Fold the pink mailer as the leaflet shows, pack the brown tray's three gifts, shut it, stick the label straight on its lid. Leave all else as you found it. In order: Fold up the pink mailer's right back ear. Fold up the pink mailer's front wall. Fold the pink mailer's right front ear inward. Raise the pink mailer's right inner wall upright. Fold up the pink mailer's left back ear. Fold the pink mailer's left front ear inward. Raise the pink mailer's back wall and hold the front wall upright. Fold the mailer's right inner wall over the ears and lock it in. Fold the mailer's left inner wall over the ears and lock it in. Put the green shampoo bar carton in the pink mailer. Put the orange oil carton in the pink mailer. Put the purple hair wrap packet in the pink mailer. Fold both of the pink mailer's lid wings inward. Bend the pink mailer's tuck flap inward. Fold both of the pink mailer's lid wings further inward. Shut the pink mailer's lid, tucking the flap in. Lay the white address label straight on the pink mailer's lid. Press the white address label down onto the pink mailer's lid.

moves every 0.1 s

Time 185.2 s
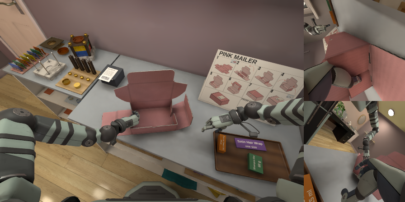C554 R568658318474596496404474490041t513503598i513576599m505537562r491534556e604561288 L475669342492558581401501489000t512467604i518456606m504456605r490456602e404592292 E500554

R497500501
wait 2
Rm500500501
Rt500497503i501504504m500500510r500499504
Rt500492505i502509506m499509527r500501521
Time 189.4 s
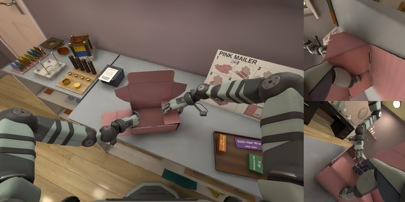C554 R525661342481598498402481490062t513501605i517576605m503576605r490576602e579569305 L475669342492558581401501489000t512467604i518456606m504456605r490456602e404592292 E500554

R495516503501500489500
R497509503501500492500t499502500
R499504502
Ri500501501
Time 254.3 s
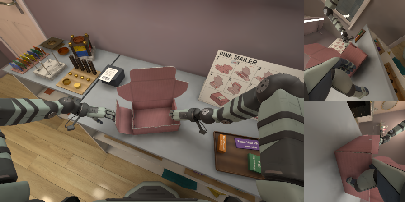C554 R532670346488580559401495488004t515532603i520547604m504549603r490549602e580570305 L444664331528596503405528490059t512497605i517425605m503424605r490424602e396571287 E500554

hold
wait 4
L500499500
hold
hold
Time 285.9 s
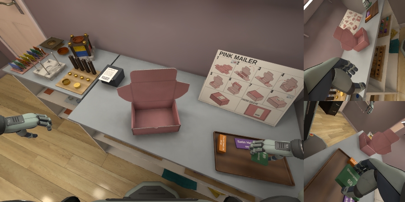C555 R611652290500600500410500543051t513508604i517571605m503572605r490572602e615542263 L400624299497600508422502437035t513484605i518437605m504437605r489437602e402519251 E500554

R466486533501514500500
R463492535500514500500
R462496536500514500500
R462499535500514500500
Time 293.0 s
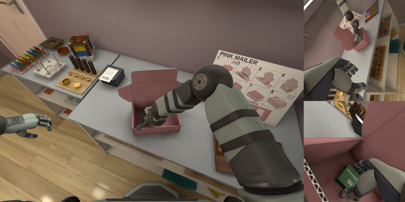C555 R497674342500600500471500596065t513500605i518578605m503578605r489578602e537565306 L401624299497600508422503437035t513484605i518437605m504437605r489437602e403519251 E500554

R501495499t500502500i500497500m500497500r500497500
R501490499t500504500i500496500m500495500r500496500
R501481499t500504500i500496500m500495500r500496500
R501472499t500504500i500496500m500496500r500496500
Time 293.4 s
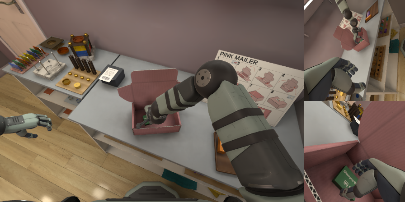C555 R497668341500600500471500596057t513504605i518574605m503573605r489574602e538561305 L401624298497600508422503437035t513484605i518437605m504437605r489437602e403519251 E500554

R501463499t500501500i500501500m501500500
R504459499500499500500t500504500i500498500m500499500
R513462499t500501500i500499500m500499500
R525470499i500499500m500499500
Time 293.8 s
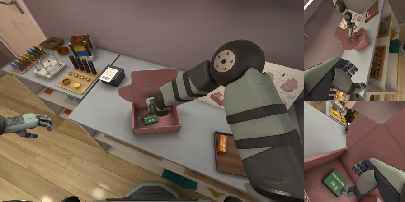C555 R500652341500600500470500595053t513506605i517572605m503572605r490572602e542548302 L401624299497600508422503437035t513484605i518437605m504437605r489437602e403519251 E500554

R537483499t500505500i500497500m500498500
R547493499t500501500i500499500m500499500
R553498499t500503500i500498500m500499500
R554499499t500499500i500501500
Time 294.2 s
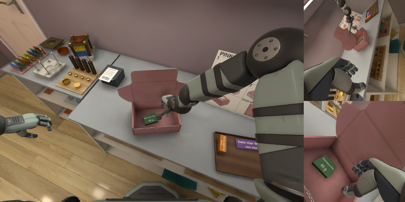C555 R520649341500600500470500595049t513509605i517571605m504571605r490572602e557541300 L401624299497600508422503437035t513484605i518437605m504437605r489437602e403519251 E500554

R554500498
R554500498e546500491
R554500498e546502488
R554500498
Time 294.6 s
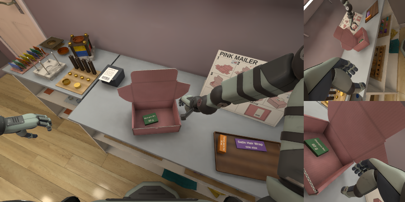C555 R542649341500600500470500595051t513508605i517572605m504571605r490572602e576540297 L401624298497600508422503437035t513484605i518437605m504437605r489437602e402519251 E500554

R551500496500499500500
R545500492500496500500
R537501487500492500500
R529501483500488500500
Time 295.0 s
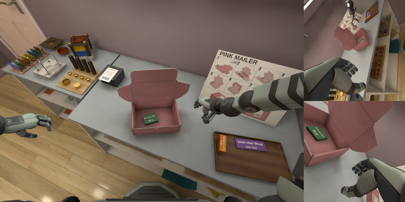C555 R560649338499600500462499593051t513508605i517572605m504571605r490572602e592541289 L401624299497600508422503437035t513484605i518437605m504437605r489437602e402519251 E500554

R523501479500484500500
R519501477500483500500
R518501476500482499500
R518501476500482499500
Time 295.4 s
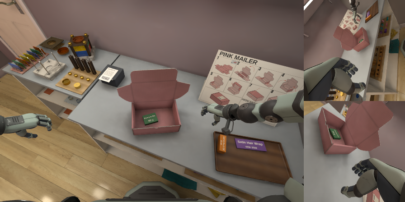C555 R568650328500600500440500580051t513508605i517572605m504571605r490572602e601541282 L401624299497600508422503437035t513484605i518437605m504437605r489437602e402519251 E500554

R518501476500482500500
R519501476499482500500
R519501477499482500500
R518501476500482500500
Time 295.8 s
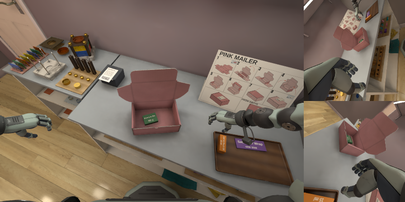C555 R576651319500600500421500561051t513508605i517572605m504571605r490572602e606541276 L401624299497600508422503437035t513484605i518437605m504437605r489437602e402519251 E500554

R517501476500482500500
R518501476500483500500
R517501478500484500500
R515501479500485500500
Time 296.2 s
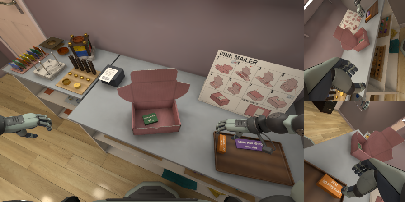C555 R584651309499600501408499540051t513508605i517572605m504571605r490572602e608541273 L401624299497600508422503437035t513484605i518437605m504437605r489437602e402519251 E500554

R512501484500488500500
R508500490499492500500e502501498
R503500494e502501498
R501499498500499500500
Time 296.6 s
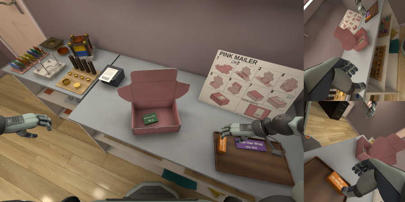C555 R586651305499600500405500530051t513508605i517572605m504571605r490572602e609541272 L401624299497600508422503437035t513484605i518437605m504437605r489437602e402519251 E500554

hold
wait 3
R499500499
hold
R499500499
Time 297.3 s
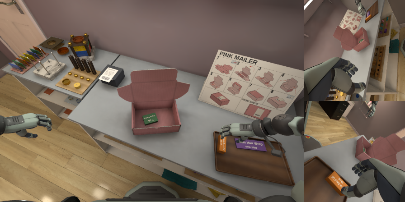C555 R586651306499600500405500530051t513508605i517572605m504571605r490572602e609541272 L401624299497600508422503437035t513484605i518437605m504437605r489437602e402519251 E500554

hold
hold
hold
R500506499t500502500i500497500m500497500r500497500
R500512499t500503500i500498500m500499500
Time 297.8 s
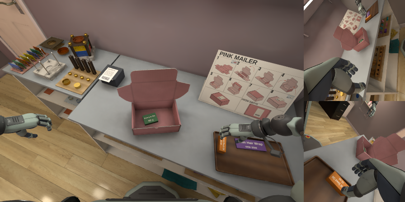C555 R586653306500600500405500530049t513509605i517570605m504570605r490571602e609542273 L401624299497600508422503437035t513484605i518437605m504437605r489437602e402519251 E500554

R500520499t500508500i500496500m500498500r500497500
R500525499t500501500i500498500
R501525499t500503500i500498500m500498500
R500522499t500498500i501500500m500499500
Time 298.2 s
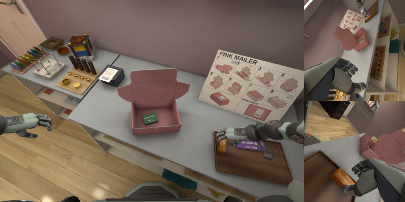C555 R586663306499600500405500530043t513512605i517568605m504568605r490569602e611550276 L401624299497600508422503437035t513484605i518437605m504437605r489437602e402519251 E500554

R500518499i501500500
R500515499i500501500
R500511499
R500508499i499500500
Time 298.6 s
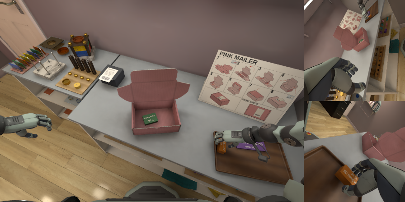C555 R586670306499600500405499530044t513511605i518569605m504568605r490569602e612557278 L401624299497600508422503437035t513484605i518437605m504437605r489437602e402519251 E500554

R500504499
R500501499
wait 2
Rt500503500i500497500m500496500r500496500
Rt500505500i500495500m500495500r500495500
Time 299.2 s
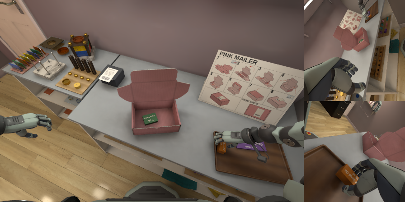C555 R586670306499600500405499530042t513512605i517567605m504566605r490567602e612558279 L401624299497600508422503437035t513484605i518437605m504437605r489437602e402519251 E500554

Rm500495500r500495500
Rt500504500i500495500m500495500r500495500
Rt500504500i500495500m500495500r500495500
Rt500505500i500494500m500495500r500495500
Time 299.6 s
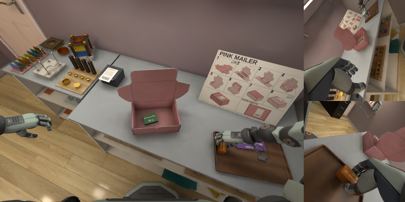C555 R586670306499600500405499530031t513517605i517561606m504560606r490561602e612558279 L401624299497600508422503437035t513484605i518437605m504437605r489437602e402519251 E500554

Rt500505500i500494500m500500499r500494500
Rt500505500i500494500m500501500r500494500
Rt500503499i500498499m500498499r500494500
Rt500508498i500496499m500496500r500498499
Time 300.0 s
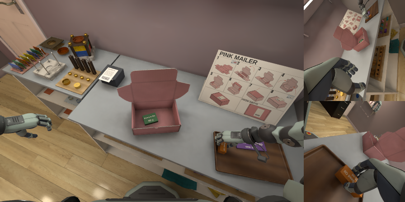C555 R586670306499600500405499530027t513518605i517558606m504559605r489556603e612558279 L401624299497600508422503437035t513484605i518437605m504437605r489437602e402519251 E500554

Rt500510497m500496499r500498499
Rt500511498i500495499m500497500r500498499
Rr500499500
Rt499509498
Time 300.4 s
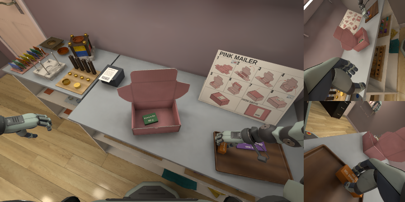C555 R586670306499600500405499530025t514520605i517558606m504558605r489557603e612558279 L401624299497600508422503437035t513484605i518437605m504437605r489437602e402519251 E500554

hold
Rr500498499
hold
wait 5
R500496499
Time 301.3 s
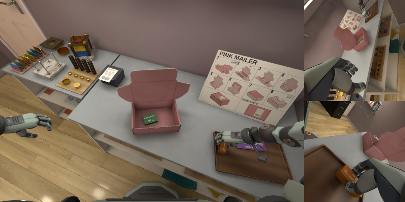C555 R586670306499600500405499530025t513520604i517558605m504557605r489557602e612558279 L401624299497600508422503437035t513484605i518437605m504437605r489437602e402519251 E500554

R500492499
R500486499
R499480499
R499475500
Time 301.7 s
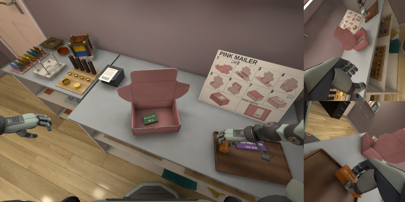C555 R586664306499600500405499530025t513520604i517558605m504557605r489557602e611553277 L401624299497600508422503437035t513484605i518437605m504437605r489437602e402519251 E500554

R499473499
R500477499
R500484499
R500492500
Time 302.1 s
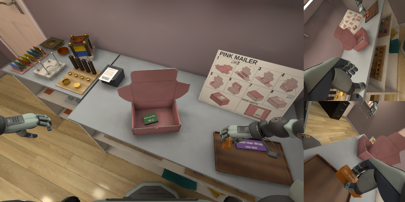C555 R586656306500600500405500530025t513520604i517558605m504557605r489557602e610545275 L401624299497600508422503437035t513484605i518437605m504437605r489437602e402519251 E500554

hold
R500499499
hold
R500498499
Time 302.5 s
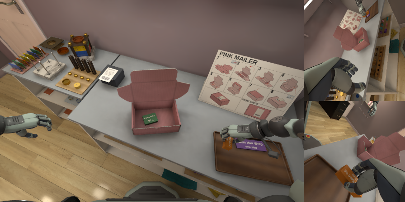C555 R586655306499600500405500530025t513520604i517558605m504557605r489557602e609544274 L401624299497600508422503437035t513484605i518437605m504437605r489437602e402519251 E500554

R500492500t498509498m500497499r501499500
R499484501500501500500
R495478504500504500500
R491477509500507500500
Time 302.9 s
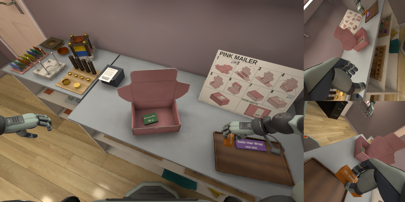C555 R585648307499600500406500534025t512520604i517558605m504557605r490557603e608540272 L401624299497600508422503437035t513484605i518437605m504437605r489437602e402519251 E500554

R486484516500511500500
R481491522500515500500e497497501
R479496525500517500500e497501505
R478498527501518500500e495502509
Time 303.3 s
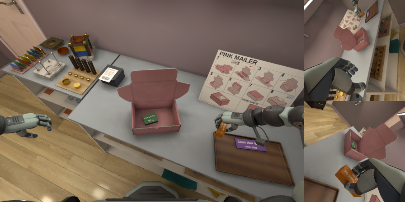C555 R577645317499600500416500554025t512520604i517558605m504557605r490557603e606537272 L401624299497600508422503437035t513484605i518437605m504437605r489437602e402519251 E500554

R478500527501518500500e492503513
R477499526500518500500e490503515
R477499526500518500500t500509499r500498499
R477499526501518500500
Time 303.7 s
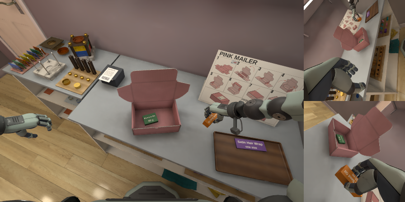C555 R567645329499600500433500574025t512520605i517557605m504557605r490557602e602538279 L401624299497600508422503437035t513484605i518437605m504437605r489437602e402519251 E500554

R477499526501518500500
R475499524501517500500
R469499517500515500500
R461499510500512500500
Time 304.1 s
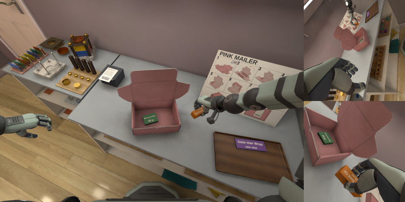C555 R555646338500600500453500588025t512519605i517557605m504557605r490557602e592538287 L401624299497600508422502437035t513484605i518437605m504437605r489437602e402519251 E500554

R454498502500510500500
R449498497501508500500
R446499495501507500500
R447499495500507500500
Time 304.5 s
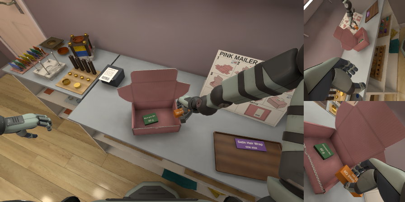C555 R533645337500600500463500593025t512519605i517557605m504557605r490557602e574536295 L401624299497600508422503437035t513484605i518437605m504437605r489437602e402519251 E500554

R451503495500506501500t501509498r500499500
R459509495500505501500
R472520496500504500500
R485530497
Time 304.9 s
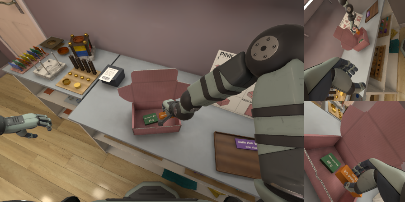C555 R518652335500600500470500595025t513520605i517557605m504557605r490557602e556539300 L401624299497600508422503437035t513484605i518437605m504437605r489437602e403519251 E500554

R495535499
R500534499
R501529499
R501523499
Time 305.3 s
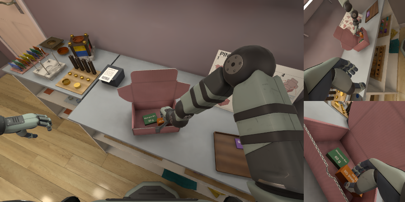C555 R516666335500600500470500595025t513520605i517557605m504557605r490557602e551552305 L401624298497600508422503437035t513484605i518437605m504437605r489437602e403519251 E500554

R501515498
R501509498
R501504499
hold
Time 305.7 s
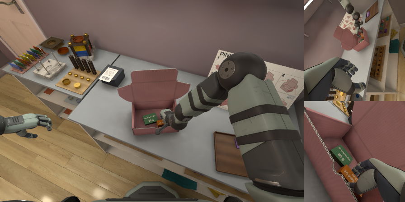C555 R516670335500600500470500595025t513520605i517557605m504557605r490557602e550557306 L401624298497600508422503437035t513484605i518437605m504437605r489437602e403519251 E500554

hold
hold
hold
hold
R502499499
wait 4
R501500499
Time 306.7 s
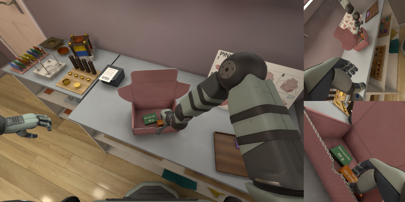C555 R517670335500600500470500595025t513520605i517557605m504557605r490557602e551557306 L401624298497600508422503437035t513484605i518437605m504437605r489437602e403519251 E500554

R501501499
R501502499
R501502499
R501502499
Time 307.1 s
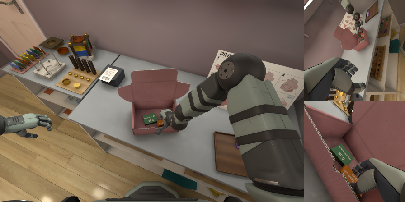C555 R517671335500600500470500595025t513520605i517557605m504557605r490557602e550558306 L401624298497600508422503437035t513484605i518437605m504437605r489437602e403519251 E500554

hold
R501501499
R501502499
hold
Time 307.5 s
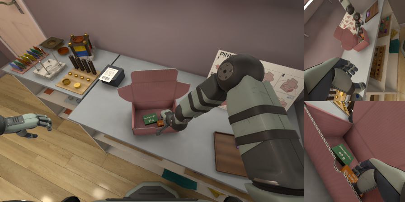C555 R517671336500600500470500595025t513520605i517557605m504557605r490557602e550558307 L401624299497600508422503437035t513484605i518437605m504437605r489437602e403519251 E500554

R501499499
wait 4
Rt499509498m500496498
Rt499506499i500497499m500498499
Rt500501500i500499500m500499500r500499500
Rt500499500i500501500m500501500r500501500
Rm500501500
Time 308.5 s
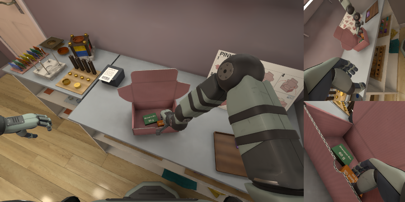C555 R517671335500600500470500595028t513518605i517559606m504558605r489558602e550558306 L401624299497600508422503437035t513484605i518437605m504437605r489437602e403519251 E500554

Rt500499500i500501500m500501500r500502500
Ri500501500m500501500r500502500
Rt500496500i500504500m500504500r500504500
Rt500494500i500506500m500507500r500507500
Rt500496500m500505500
Rm500503500
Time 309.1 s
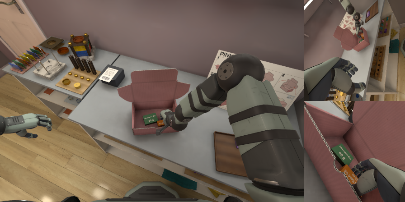C555 R517671335500600500470500595039t513513605i517565606m503565605r489565602e550558306 L401624299497600508422503437035t513484605i518437605m504437605r489437602e403519251 E500554

hold
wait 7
R500495499500501500500t500499500i500501500m500501500r500501500
R500490499t500496500i500505500m500505500r500505500
R501481499t500492500i500508500m500508500r500508500
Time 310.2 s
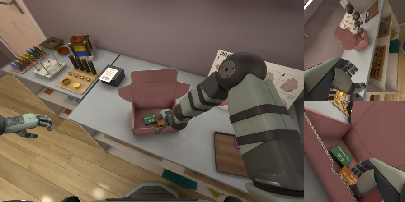C555 R517669335500600500471500596044t513511605i517568606m503568605r489568603e550556306 L401624298497600508422503437035t513484605i518437605m504437605r489437602e403519251 E500554

R502472499t500490500i500510500m500511500r500510500
R504463500500501501500t500491499i500508500r500508500
R507460500
R518466500m500502500
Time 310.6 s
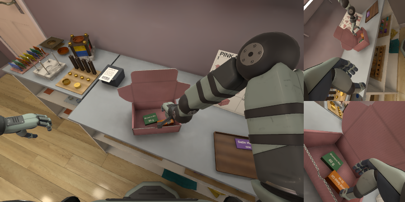C555 R519653336499600500471500596063t513501604i517577606m503577605r489578603e554544302 L401624299497600508422503437035t513484605i518437605m504437605r489437602e403519251 E500554

R530475501
R543485503
R551493504
R555497504
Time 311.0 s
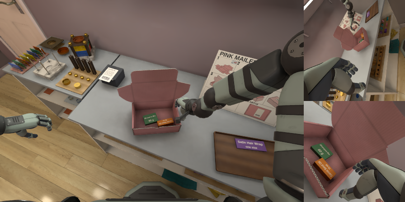C555 R537648337499600500471500596064t513501604i517577606m503577605r489578603e569537297 L401624299497600508422503437035t513484605i518437605m504437605r489437602e403519251 E500554

R555497503
R553497500500501499500
R552499496500502499500
R551501489500504500500e538504480
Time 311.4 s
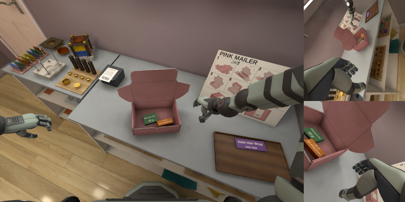C555 R559647337500600500473500596064t513501604i517577606m503577605r489578603e586537290 L401624299497600508422503437035t513484605i518437605m504437605r489437602e402519251 E500554

R550504482500506500500e537505478
R548506476500508500500
R547507473500509500500
R546507473500509499500
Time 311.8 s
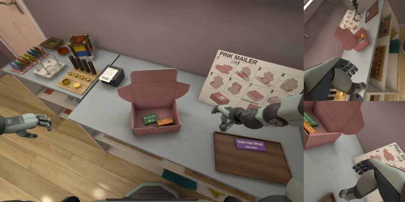C555 R580650328499600500485500599064t513501604i517577606m503577605r489578603e601538280 L401624299497600508422503437035t513484605i518437605m504437605r489437602e402519251 E500554

R546507473500508499500
R546507473500509500500
R547507473500509500500
R547507473500509500500
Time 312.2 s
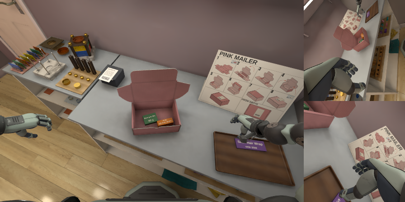C555 R600653317500600500498500600064t513501604i517577606m503577605r489578603e611541268 L401624299497600508422503437035t513484605i518437605m504437605r489437602e402519251 E500554

R546507473500508500500
R543506474500508500500
R539505477500508499500
R530504482500506499500
